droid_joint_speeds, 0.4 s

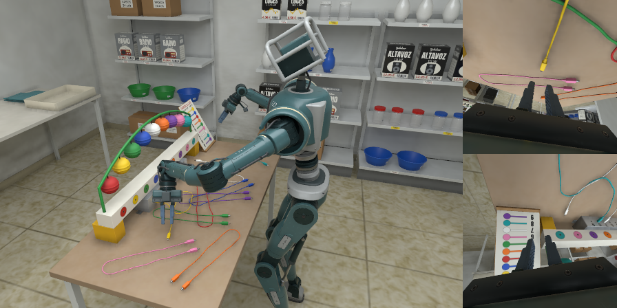R joints 20 51 -5 111 60 -84 0, 500 -342 203, 52 21 -82, -38 93 0, 22. L joints 66 52 -86 85 56 -102 145, 448 429 75, -19 54 -82, -94 -34 -1, 22. Torso joints 462. Base. Camera -105 1307 890, 28 -84 -46, -95 -31 -1

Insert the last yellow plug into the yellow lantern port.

[0.00, 0.00, 0.00, 0.00, 0.00, 0.00, 0.00, 0.80, -0.04, -0.03, 0.00, -0.05, -0.02, 0.04, 0.02, 0.80, 0.000, 0.000, 0.000, 0.000]
